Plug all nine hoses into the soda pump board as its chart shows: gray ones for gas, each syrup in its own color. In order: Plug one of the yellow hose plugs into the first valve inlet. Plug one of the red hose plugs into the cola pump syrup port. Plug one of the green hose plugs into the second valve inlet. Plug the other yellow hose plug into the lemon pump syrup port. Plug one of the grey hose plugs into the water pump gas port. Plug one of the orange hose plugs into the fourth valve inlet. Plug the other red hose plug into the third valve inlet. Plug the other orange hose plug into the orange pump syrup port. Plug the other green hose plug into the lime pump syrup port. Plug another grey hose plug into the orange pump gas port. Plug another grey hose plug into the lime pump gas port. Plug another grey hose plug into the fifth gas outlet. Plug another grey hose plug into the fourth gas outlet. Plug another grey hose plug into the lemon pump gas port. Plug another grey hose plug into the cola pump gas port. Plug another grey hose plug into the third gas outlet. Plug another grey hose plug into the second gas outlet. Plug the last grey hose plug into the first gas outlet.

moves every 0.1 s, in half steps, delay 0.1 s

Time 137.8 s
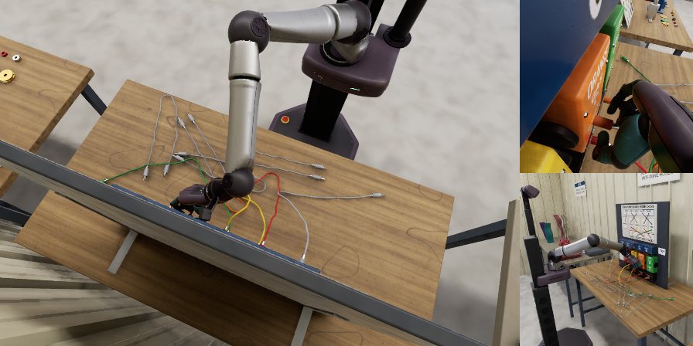C568 R449713296479588458410499543015t517526607i517568608m507544569r490540562l478540556e493636390

R514448538m500500504r500500502l500500502
R525444562m500500502r500500502
R531452575r500500502
R531464575r500500502
R524476558r500500502l501499501
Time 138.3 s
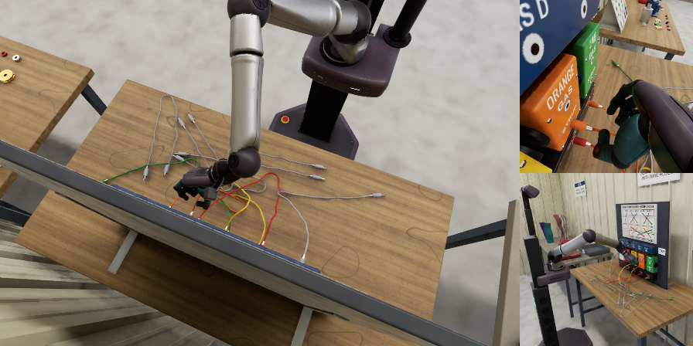C568 R454703307479588457410499543013t517528606i518567607m506544574r490540564l478540559e493626399

R514486534
hold
R502498503
hold
hold
B500498500
